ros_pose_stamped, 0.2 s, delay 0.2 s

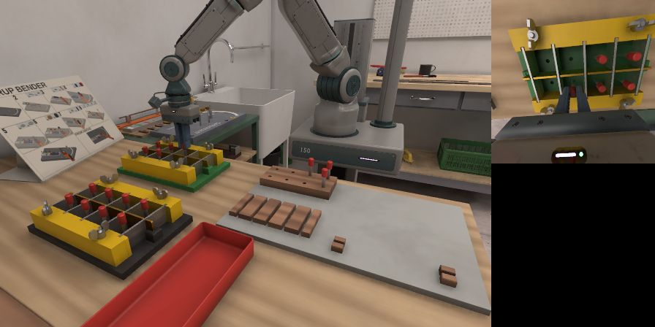R 408 -384 85, 0 0 -100, -1 -100 0, 12. Base. Camera 1043 167 371, -81 -43 -40, -46 89 -3
pose: {position: {x: 0.4077, y: -0.3842, z: 0.0853}, orientation: {x: 1.000, y: -0.007, z: 0.000, w: 0.000}}
gripper: {position: 0.0124}
base: {forward: 0.0000, left: 0.0000, turn_left: 0.000}

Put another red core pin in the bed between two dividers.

pose: {position: {x: 0.4073, y: -0.3844, z: 0.0742}, orientation: {x: 1.000, y: -0.007, z: 0.000, w: 0.000}}
gripper: {position: 0.0004}
